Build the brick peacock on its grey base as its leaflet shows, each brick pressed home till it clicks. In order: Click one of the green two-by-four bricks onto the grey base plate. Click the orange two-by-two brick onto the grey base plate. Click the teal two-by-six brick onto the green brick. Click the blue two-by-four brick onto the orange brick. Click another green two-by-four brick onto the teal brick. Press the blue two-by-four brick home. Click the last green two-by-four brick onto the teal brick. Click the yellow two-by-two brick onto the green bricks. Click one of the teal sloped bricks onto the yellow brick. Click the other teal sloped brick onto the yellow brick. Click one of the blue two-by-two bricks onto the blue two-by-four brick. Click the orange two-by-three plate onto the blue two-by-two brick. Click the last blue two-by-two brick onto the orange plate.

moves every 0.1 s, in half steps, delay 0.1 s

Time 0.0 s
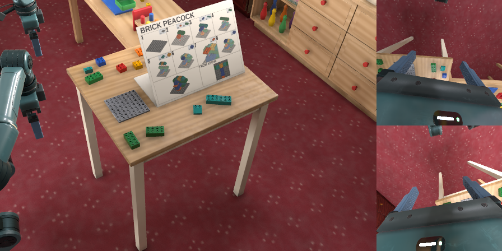C547 R402716447500600500460500592110e403674374 L381714535501600499459501591110e316669572

hold
B503499498
B510496492
B519492483
B529487474
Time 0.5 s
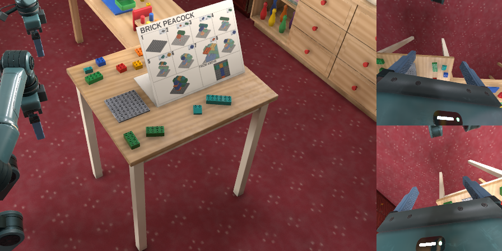C547 R404716446500600500461500592110e404674373 L385714534501600499461501592110e319669572

B538483466
B546480459
B552477454
B557475449
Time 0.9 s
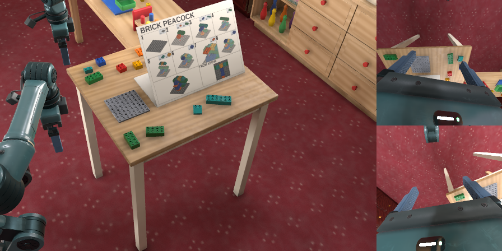C547 R422716434500600500471500596110e413674363 L412714524501600499471501596110e347669569

B561473446
B563471444
B563471444
B561472445
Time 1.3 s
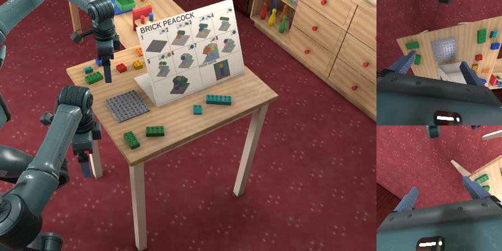C547 R447716413500600500487500599110e426674345 L451714503500600499486501599110e394669559

B558473447
B554475451
B549478456
B542482463
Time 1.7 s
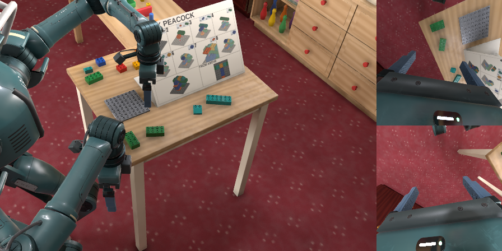C547 R467717390500600500502500600110e436674325 L485714478500600499502501600110e437669541

B534486470
B525490478
B515493486
B506497494
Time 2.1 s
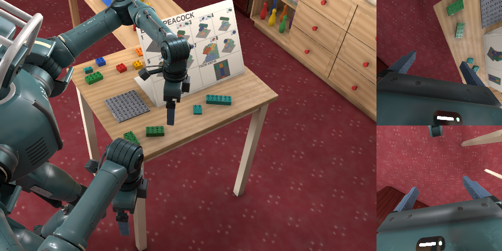C547 R476717376500600500510500599110e440674312 L501714462500600499510501600110e462669527

hold
hold
hold
hold
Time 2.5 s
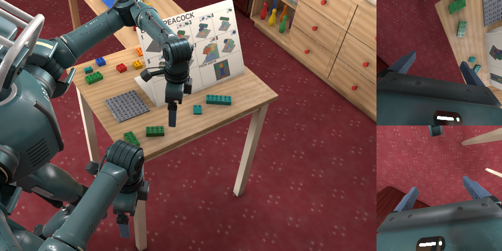C547 R476716375500600500511500599110e440674311 L502714462500600499510501599110e464669526

L492508512500498500460
L483516528500496500460
L471528544500494500460
L463536553500492500460
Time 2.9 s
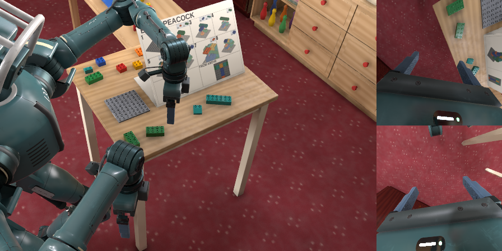C547 R477716375500600500511500599110e440674311 L499716465500600499508501600092e463670529

L458550560500492500463
L458562560500490500500
L463574552502490502500
L469580542502490502500
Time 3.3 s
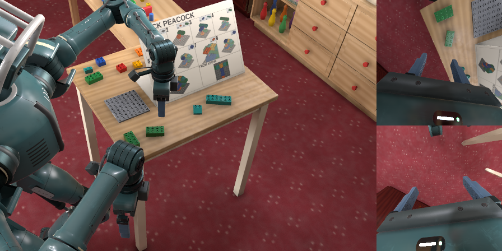C547 R477716375500600500511500599110e440674311 L491728478501600499502501600056e454677541

L475584533500490502500e470532528
L481584528500490500500e474528523
L489574520500492500500e484520513
L496562513500494500500e491516508
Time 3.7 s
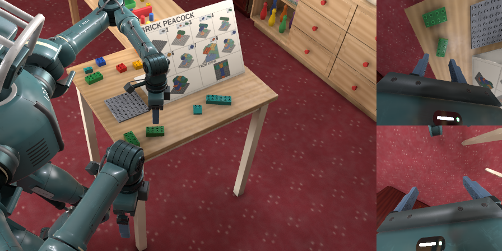C547 R477716375500600500511500599110e440674311 L486745484500600500494500600050e447684547

L501544506500496500500e500514502
L501528504
L500514502500498500500
hold
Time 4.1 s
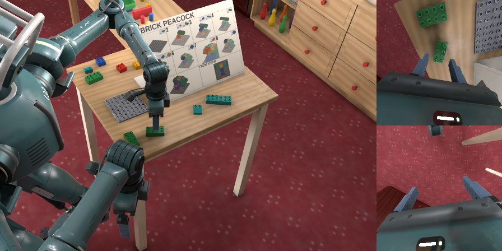C547 R477716375500600500511500599110e440673311 L486754486500600500492500600050e446687548

hold
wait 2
L500516500500498500500
L498532500500496500500
L498544500
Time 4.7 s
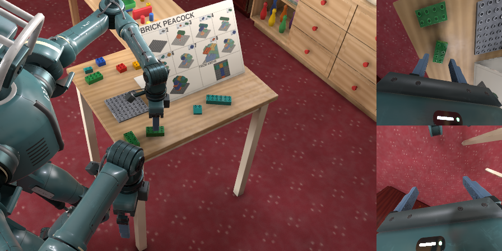C547 R477716375500600500511500599110e440673311 L486755486500600500491500600050e446688548

L500542500
L500534500
L500524500
L500512500
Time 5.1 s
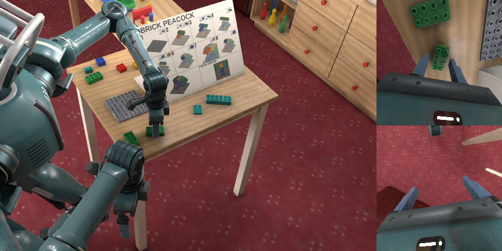C547 R477716375500600500511500599110e440673311 L485763486499600500490500599050e448690547

hold
hold
L500500500500500500460
L500500500500500500460
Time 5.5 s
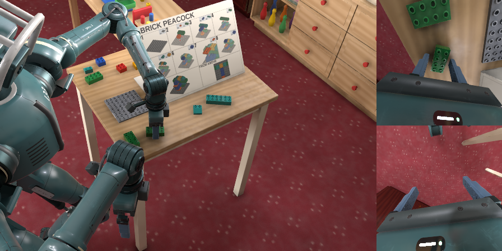C547 R477716375500600500511500599110e440673311 L485765486500600500490500599050e448691547

L500500500500500500460
L500500500500500500463
hold
hold
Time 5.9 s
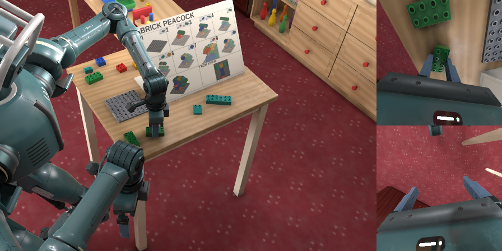C547 R477716375500600500511500599110e440673311 L485765486500600500490500599031e448691547

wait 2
L497482505500498500500
L490466512500494500500
L474462533500486500500
L455468555500478500500
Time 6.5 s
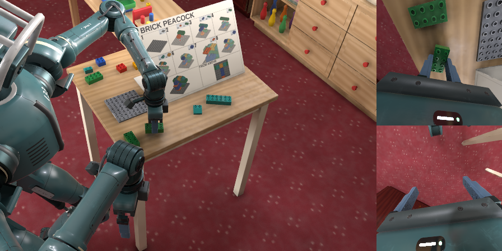C547 R477716375500600500511500599110e440673311 L484761488500600500487500599031e446690549

L442476570500476500500
L435482577500474500500
L433488579500474500500
L433490579500474502500e371526519
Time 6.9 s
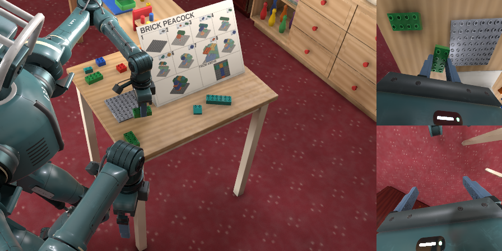C547 R477716375500600500511500599110e440674311 L471756503500600499469501595031e426691558

L433494579502474502500e374534509
L437498577502476502500e374532501
L445504565500478502500
L456514551500482502500
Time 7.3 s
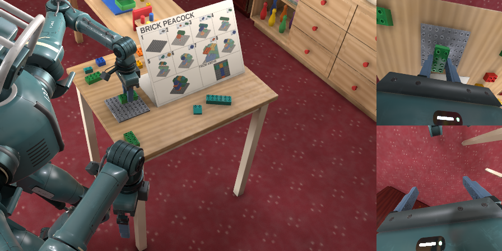C547 R477716375500600500511500599110e440674311 L458755519500600500452500588031e398697560

L477522529502490500500
L492524512
L498516502
L500506500
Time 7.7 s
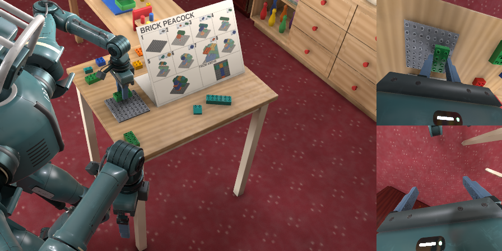C547 R477716375500600500511500599110e440674311 L453759524500600500446500584031e387699558

hold
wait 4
L501502504
L501504506
L501508506
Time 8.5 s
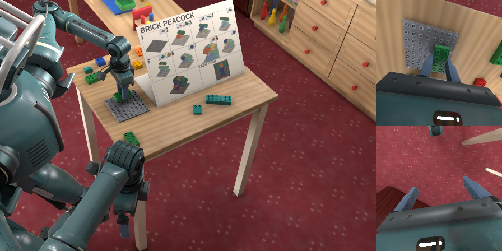C547 R477716375500600500511500599110e440674311 L453759524500600500447500585031e387699558

L500510502
L500512500
L500512500
L500510500
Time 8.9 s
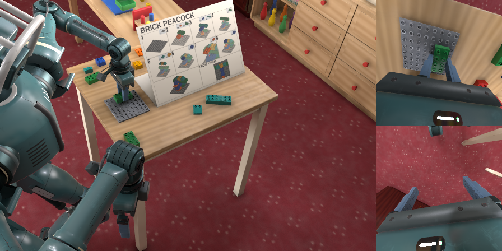C547 R477716375500600500511500599110e440674311 L453762525500600500447500585031e387698559

L500510500
L498514500
L498522500
L496528501
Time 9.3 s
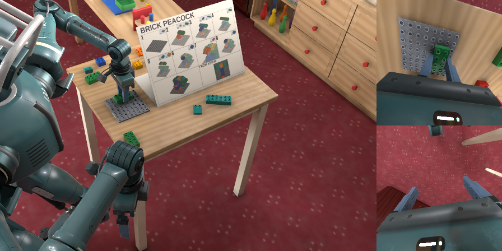C547 R476716375500600500511500599110e440674311 L453762525500600501447500585031e388698559

L494534501
L494534501e498504500
L496528501e502506500
hold
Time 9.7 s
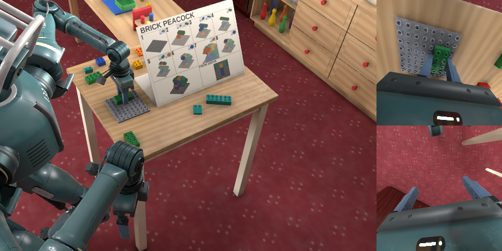C547 R476717375500600500511500599110e440674311 L453765525501600501447500585031e387698558

hold
hold
hold
L500506500
L502496500498500502514
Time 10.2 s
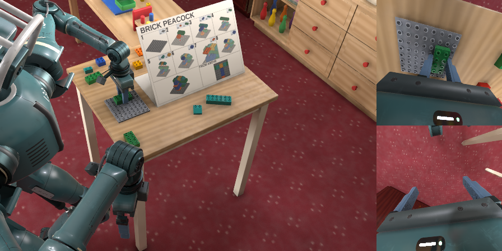C547 R476717375500600500511500599110e440674311 L453765525501600501447500585031e387698558

L502492500
L500494500
hold
hold
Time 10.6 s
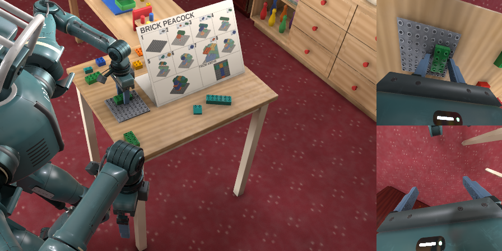C547 R477716375500600500511500599110e440674311 L453764525500600500447500585045e387698558

hold
L500482500
L497464505500502500505
L478460526500518500500
L460468550500536502500e429516478
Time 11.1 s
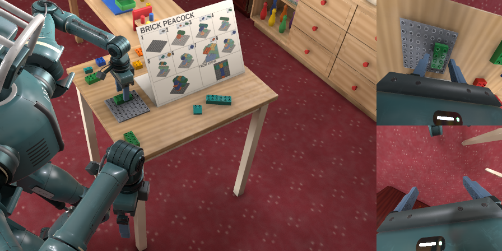C547 R477716375500600500511500599110e440674311 L453759526500600500448500586050e386698558

L454478571500550502500
L458486583500560500500
L469494589500566502500
L484496592500568500500e477496488
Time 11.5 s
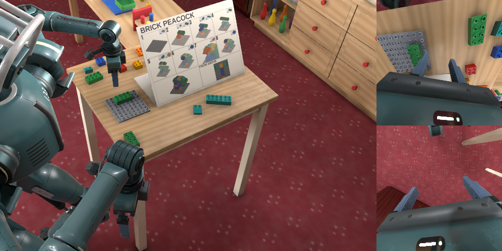C547 R477716375500600500511500599110e440674311 L444754541500600500484500599050e371700553

L505498595500566500500e504500501
L519500592500566500500e525498512
L536500587500568500500e542494521
L550500582500568500500e558490526
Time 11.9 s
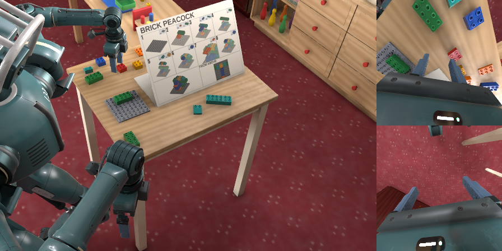C547 R477716375500600500511500599110e440674311 L445754561500600499532501595050e370700552

L563500576502568500500e570488528
L569500569502566500500e578488526
L576500561502566500500e581492522
L581500552502568500500
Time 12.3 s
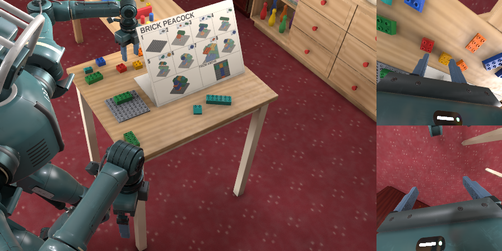C547 R477716375500600500511500599110e440674311 L458754577500600499572501569050e383697558

L577498541502568498500
L568500528502564498500
L552500515502552500500
L536500506502540500500
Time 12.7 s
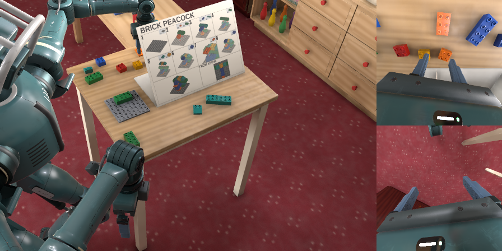C547 R477716375500600500511500599110e440674311 L472754585500600500596500529050e400695560

L516500501500522500500
L506500501
hold
hold
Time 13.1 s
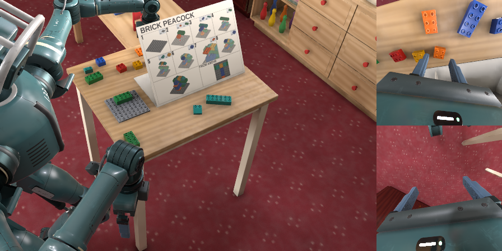C547 R477716375500600500511500599110e440674311 L475754586500600500599500515050e405694561

hold
L500518500500496500500
L500534500500494500500
L500544500
L500544500
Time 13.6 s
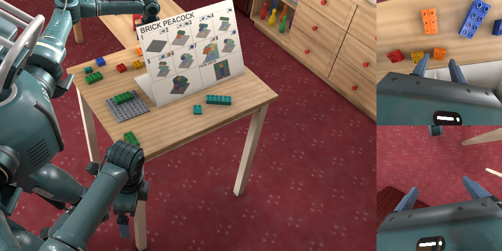C547 R477716375500600500511500599110e440674311 L475757586500600500598500518050e406694561

L500536500
L500524500
L500512500
hold
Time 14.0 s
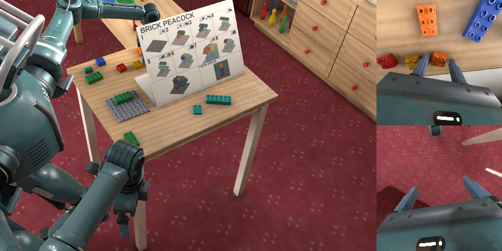C547 R477716375500600500511500599110e440674311 L475765586500600500598500518050e407694561

hold
L500500500500500500460
L500500500500500500460
L500500500500500500460
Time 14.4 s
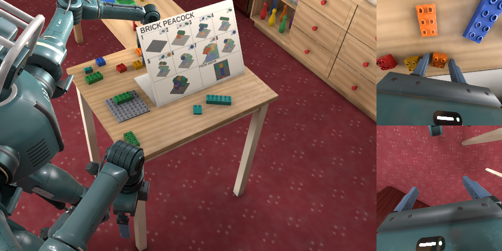C547 R477716375500600500511500599110e440674311 L475765586500600500598500518044e407694561

L500500500500500500465
hold
hold
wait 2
L498480498
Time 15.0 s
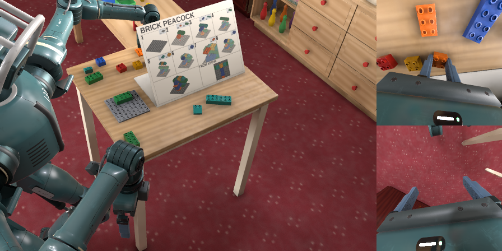C547 R477716375500600500511500599110e440674311 L475765586500600500598500518031e407694561

L493460495
L476442482502496500500
L457440467500492500500e440512497
L436452451500488500500
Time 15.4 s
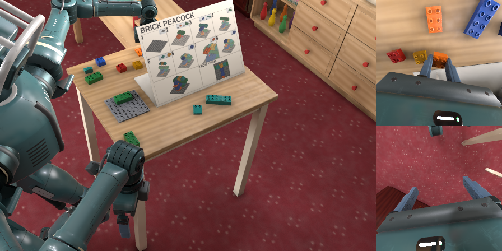C547 R477716375500600500511500599110e440674311 L472756583500600501598500520031e403694561

L422470439500486500500
L415484434500486502500
L414490430498488502500e412514475
L418496428498488500500e417512470
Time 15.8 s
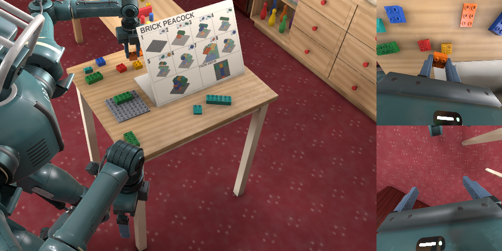C547 R477716375500600500511500599110e440674311 L456750570500600501596499529031e385697558

L423500423498488500500e419514466
L434506415498488500500e435508467
L450514405498488502500e453506474
L480520400498488502500e482504491
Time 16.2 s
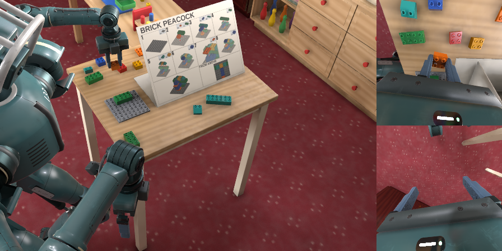C547 R477716375500600500511500599110e440674311 L441750553501600501593499537031e368700551

L510522399498486500500e518502511
L539520403498482500500e559498532
L557516408498480500500e593492542
L565508413498482500500e613488542
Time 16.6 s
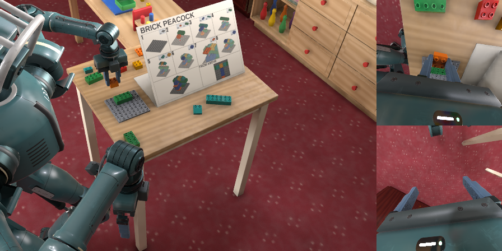C547 R477716375500600500511500599110e440674311 L445754533500600501588500548031e371700553

L565502419498484500500e620486533
L555506433500494498500
L541518448500504498500
L521526472
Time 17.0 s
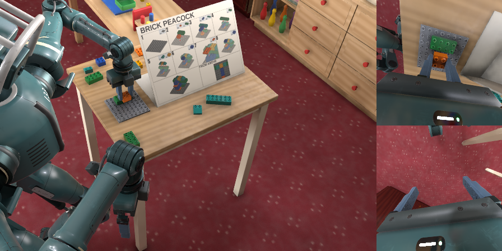C547 R477716375500600500511500599110e440674311 L457756517500600501584500554031e395697560

L506526491
L500516500
L500506500500502500500
hold
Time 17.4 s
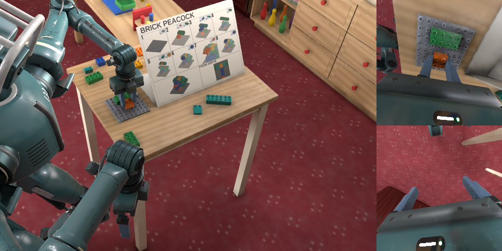C547 R477716375500600500511500599110e440674311 L459760514500600500585500553031e401696560

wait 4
L500502500
L502506502500498500500
L502510502
L500512500
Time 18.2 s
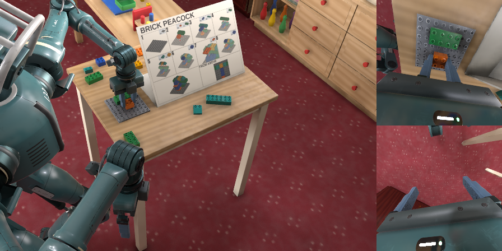C547 R477716375500600500511500599110e440674311 L459761515500600500585500553031e401696561

L500510500
L500510500
L500512500
L498516500
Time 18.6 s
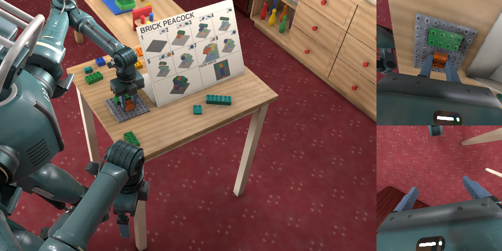C547 R477716375500600500511500599110e440674311 L460763515500600500585500553031e402695561

L498520500
L496520501
hold
L496520501
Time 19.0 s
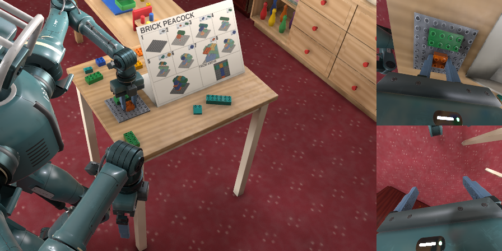C547 R476716375500600500511500599110e440674311 L460764515501600500585499553031e402695561

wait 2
L498510500
L500502500500500502514
L500500498
L500498498
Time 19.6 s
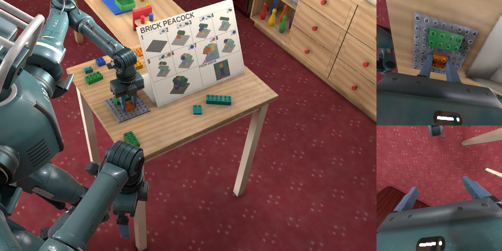C547 R477717375500600500511500599110e440674311 L459764515500600500585499553036e402695561

hold
hold
hold
L500480500
L503458495500496500505
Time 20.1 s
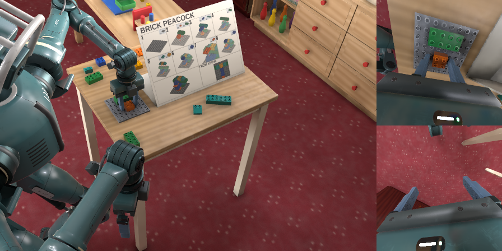C547 R477716375500600500511500599110e440674311 L459764515500600500585500553045e402695561

L513438479500480500500
L526428465500464500500
L548426461500454500500
L567430465500452500500
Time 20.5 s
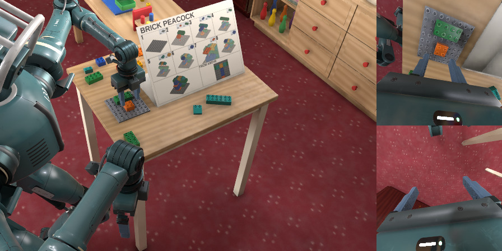C547 R477716375500600500511500599110e440674311 L462752511500600500577500564050e407695561

L584438479500460500500
L592444493500470500500
L596450503500476500500e573470477
L597452507500478500500e570466473
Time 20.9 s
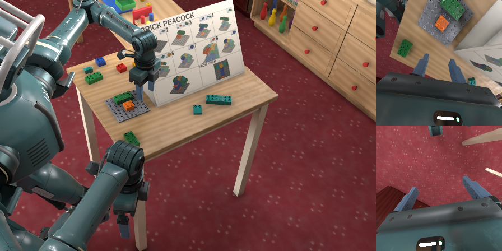C547 R477716375500600500511500599110e440674311 L479738506500600500555500584050e425690558

L598454513500480498500e566468470
L598458515500482498500
L601462516500484498500
L603464516500484500500
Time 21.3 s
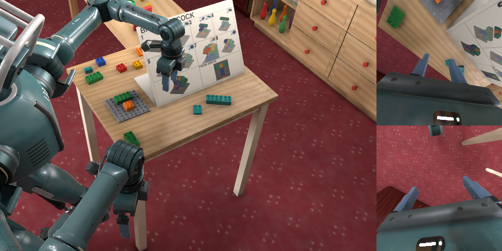C547 R477716375500600500511500599110e440674311 L500728508500600500542500591050e440683552

L605472519500482500500
L606484523502482498500
L603504528502480498500e565486441
L599524531500480498500
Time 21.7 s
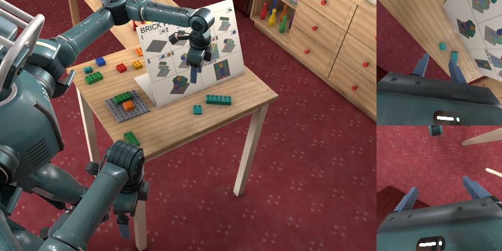C547 R477716375500600500511500599110e440674311 L522722513499600500529501596050e454679541

L586550535500480498500
L568576538502480500500
L548594540502480500500
L529598537502480498500
